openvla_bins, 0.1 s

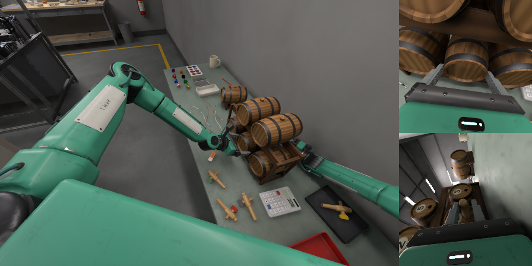R 427 27 782, -65 -60 47, -1 62 78, 31. L 212 57 717, 83 9 55, 32 73 -60, 104. Base. Camera 680, 0 -64 -77

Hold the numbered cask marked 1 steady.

131 129 127 126 129 128 72 128 128 128 128 128 128 255 128 128 128
